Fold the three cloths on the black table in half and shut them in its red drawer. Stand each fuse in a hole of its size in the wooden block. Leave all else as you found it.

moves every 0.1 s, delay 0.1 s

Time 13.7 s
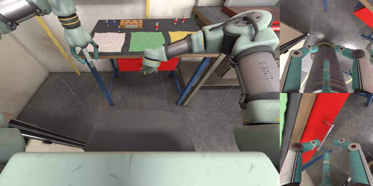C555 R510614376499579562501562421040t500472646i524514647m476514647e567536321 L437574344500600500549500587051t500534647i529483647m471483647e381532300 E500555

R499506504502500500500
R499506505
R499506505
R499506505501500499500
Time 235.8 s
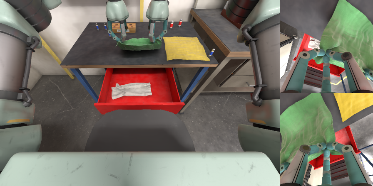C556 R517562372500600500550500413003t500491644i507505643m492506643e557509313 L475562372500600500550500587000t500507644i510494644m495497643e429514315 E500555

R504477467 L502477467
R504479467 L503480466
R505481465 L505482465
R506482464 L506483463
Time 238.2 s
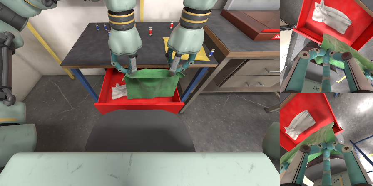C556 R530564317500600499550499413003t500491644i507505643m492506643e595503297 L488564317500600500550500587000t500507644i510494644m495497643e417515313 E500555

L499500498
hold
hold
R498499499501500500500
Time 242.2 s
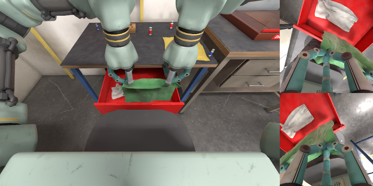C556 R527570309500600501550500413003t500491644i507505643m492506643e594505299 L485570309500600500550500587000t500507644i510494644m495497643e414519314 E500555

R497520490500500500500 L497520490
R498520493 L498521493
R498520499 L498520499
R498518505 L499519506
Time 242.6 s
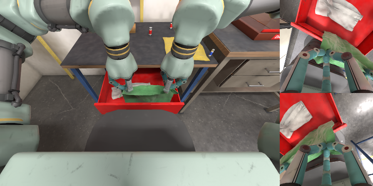C556 R526576307500600501550500413003t500491644i507505643m492506643e593508302 L484577307500600500550500587000t500507644i510494644m495497643e414524316 E500555

R498517512 L499517511
R499516515 L499516515
R499516517 L499516516
R499516516 L499515516
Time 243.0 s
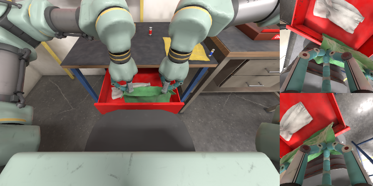C556 R526582311500600501550500413003t500491644i507505643m492506643e593512304 L484582311500600500550500587000t500507644i510494644m495497643e414528317 E500555

R499515516 L499515516
R499514515 L499515516
R499514515 L499515516
R499514516 L499514516
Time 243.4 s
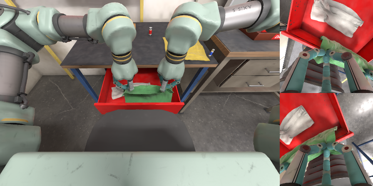C556 R526587316500600500550500413003t500491644i507505643m492506643e592516306 L484587316500600500550500587000t500507644i510494644m495497643e413531317 E500555

R499513515 L499513515
R499512514 L499512514e504512504
R499509512 L499509511501500499500e506512504
R498506509 L499507508
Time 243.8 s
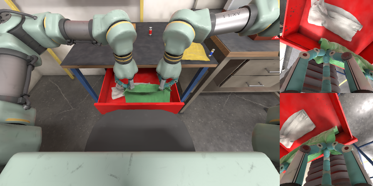C556 R526591321500600501550500413003t500491644i507505643m492506643e592518308 L484591321500600500550500587000t500507644i510494644m495497643e413533318 E500555

R498504505 L499504505
L499502502
R499501500
hold
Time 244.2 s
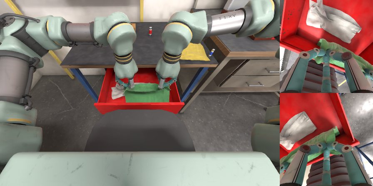C556 R526593323500600501550500413003t500491644i507505643m492506643e591520308 L484593323501600501550499587000t500507644i510494644m495497643e412535318 E500555

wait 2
R499499501 L499500501
R499499503 L499500504
R499500506 L499500509
R499500509 L499500513
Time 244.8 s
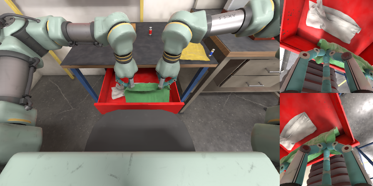C556 R526592324500600501550500413003t500491644i507505643m492506643e591520308 L484593324501600501550499587000t500507644i510494644m495497643e412535318 E500555

R499501511 L499501516499500501500
R499501513 L499501518
R499502514 L499502518
R499502515 L498502518
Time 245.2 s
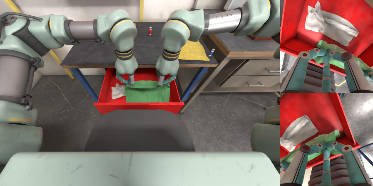C556 R526593328500600501550500413003t500491644i507505643m492506643e591520309 L484593330500600500550500587000t500507644i510494644m495497643e413535318 E500555

R499502515 L498502517
R499503514500500501500 L498503516
R499504514 L499504515
R499506514 L499506514
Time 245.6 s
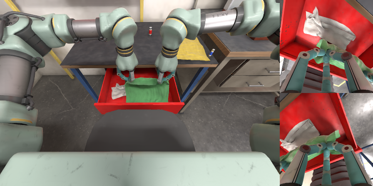C556 R526594333500600500550500413003t500491644i507505643m492506643e590521309 L484594335500600500550501587000t500507644i510494644m495497643e414535318 E500555

R499508514 L499508514
R499510513 L499510513
R499512513 L499512512
R499513513 L499514511
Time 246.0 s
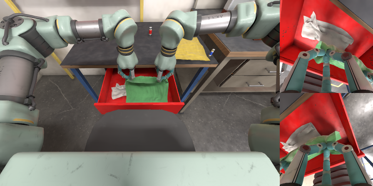C556 R526596338499600500550500413003t500491644i507505643m492506643e589523311 L484596340500600500550500587000t500507644i510494644m495497643e415536319 E500555

R498514513 L499514510
R498514511 L499514509
R499512509 L499512506
R499509506 L499510504
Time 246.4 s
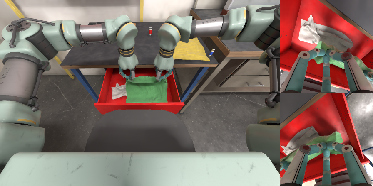C556 R526600342499600500550501413003t500491644i507505643m492506643e587526312 L484600344500600500550500587000t500507644i510494644m495497643e416539319 E500555

R499506503
L499503500
hold
hold
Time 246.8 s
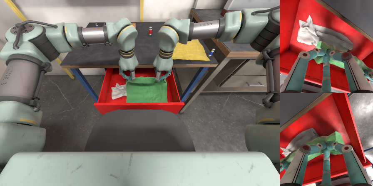C556 R526603344499600500550501413003t500491644i507505643m492506643e587527313 L484603345500600500550500587000t500507644i510494644m495497643e416540320 E500555

R499499499
hold
R499500500 L499501500
R499502502501500499500 L499502501501500500500
R500505504502499499500 L499505503502500500500
R500508506503499499500 L500508504504500500500
R500510506504500500500 L500511504505500499500
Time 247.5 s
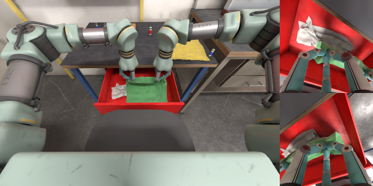C556 R526604345500600502550501414003t500491644i507505643m492506643e586528313 L484604346500600501550499587000t500507644i510494644m495497643e416541320 E500555

R499513505505500500500e501509502 L500513502505500499500
R500515503 L499515501505500500500
R499517500 L499517499503500500500
R499518498 L499518498
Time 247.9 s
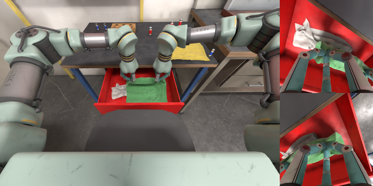C556 R526608347500600506550505414003t500491644i507505643m492506643e586529314 L484608347500600506550495586000t500507644i510494644m495497643e416543320 E500555

R499517496 L499518496
R499516494 L499516494499500500500
R500514491499500500500 L499513491498500500500
R500512489498500500500 L499511488497500500500
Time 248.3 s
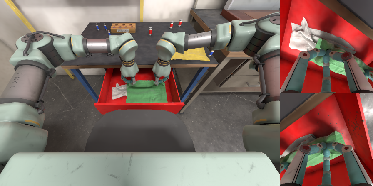C556 R526614346500600506551505414003t500491644i507505643m492506643e586532315 L484614346500600506550494586000t500507644i510494644m495497643e416547320 E500555

R500510486496500500500 L500510484497500500500
R500508484496500499500 L500509482496500500500
R500507482496500499500 L500508481496500500500
R500506481497500500500 L499507481
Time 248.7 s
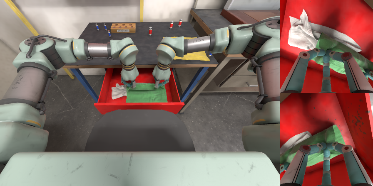C556 R526617342500600503551502414003t500491644i507505643m492506643e587535315 L485617342500600503550498587000t500507644i510494644m495497643e416549320 E500555

R500506481497500500500 L499506481498500500500
R499505481 L499506481
R499505482 L499505481
R499504482 L499504481
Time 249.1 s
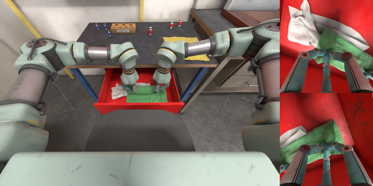C556 R527619336500600500551500414003t500491644i507505643m492506643e588536315 L485619336500600501550500587000t500507644i510494644m495497643e415551320 E500555

R499503483 L499503482
R499502484 L499503484
R499502487 L499502487
R499501490 L499501491
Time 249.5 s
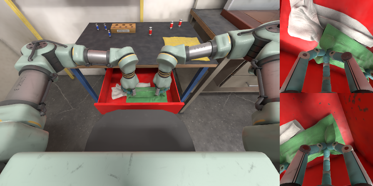C556 R527620331500600500551499414003t500491644i507505643m492506643e589537314 L485620331500600500550500587000t500507644i510494644m495497643e414553320 E500555

hold
hold
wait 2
R499498501501500500500 L499498501
R499495503502500500500 L499496503501500499500
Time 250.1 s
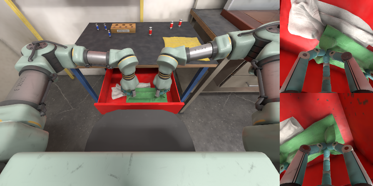C556 R527620330500600499551499414003t500491644i507505643m492506643e589537314 L485620329500600500550500587000t500507644i510494644m495497643e414553320 E500555

R499492506504501500500 L499492506503500499500
R499489509505501500500 L499489509504500499500
R499488512506501500500 L499488512506500500500
R499488514507500500500 L499488514506500500500
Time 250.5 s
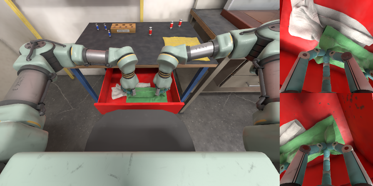C556 R527619332500600502550502413003t500491644i507505643m492506643e589536314 L485619331500600502550498587000t500507644i510494644m495497643e414552319 E500555

R499489515508500500500 L499489516508500500500
R499490516510500500500 L499490517509500500500
R499491517512500500500 L499491518511500500500
R499492518513500500500 L499493518513500500500
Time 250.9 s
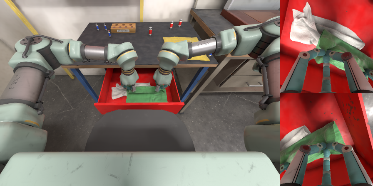C556 R527615337500599511550509414003t500491644i507505643m492506643e590533313 L485615337500599510550491586000t500507644i510494644m495497643e414548319 E500555

R499494518514500500500 L499494518515500500500
R499495518515500500500 L499495519516500500500
R499496518515500500500 L499496519516500500500
R498497518516500500500 L499498519515500500500
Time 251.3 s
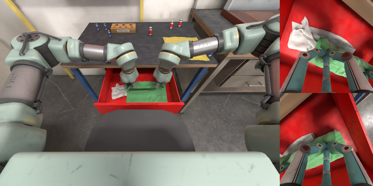C556 R527613343500597523550520416003t500491644i507505643m492506643e590532313 L485613343500597523550480584000t500507644i510494644m495497643e414546319 E500555

R498500518515500500500 L499501518515500500500
R499504517515500500500 L499504517515500500500
R499508516514500500500 L499508516514500500500
R499510514514500500500 L500510514513500500500
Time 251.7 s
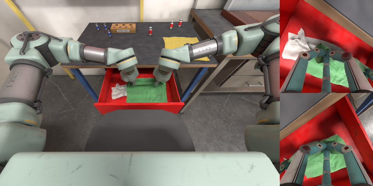C556 R527613350500591541550536421003t500491644i507505643m492506643e589532313 L485613350500591541550465579000t500507644i510494644m495497643e414546320 E500555

R499509511511500500500 L499510511511500500500
R499507508509500500500 L499508508509500500500
R499505504
hold
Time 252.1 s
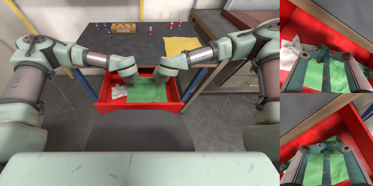C556 R527615355500585553550546426003t500491644i507505643m492506643e589536314 L485616355500585552550455574000t500507644i510494644m495497643e415548320 E500555

hold
hold
hold
R498502498499500499500e501503500 L499503498499500500500
R498505496497500499500e502503500 L499505496498500500500
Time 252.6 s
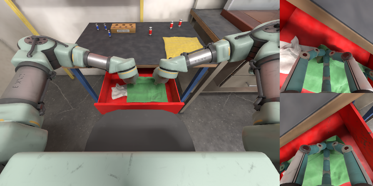C556 R527616356500584555550547427003t500491644i507505643m492506643e588537314 L485616356500584554550453573000t500507644i510494644m495497643e415549320 E500555

R498506493494500499500 L499507493495500500500
R499506490492500499500 L500506490492500499500
R499504486489500500500 L500504486489500499500
R499502482486500500500 L500502482487500500500
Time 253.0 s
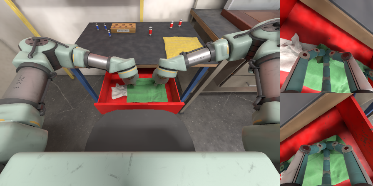C556 R527618354501587549550542424003t500491644i507505643m492506643e587536315 L485618354500587549550458576000t500507644i510494644m495497643e415550320 E500555

R499500480484500500500 L500501480485500500500
R499500479484500500500 L500500478484500500500
R499500478484500500500 L500500478484500500500
R499500478484500500500 L499500477484500500500
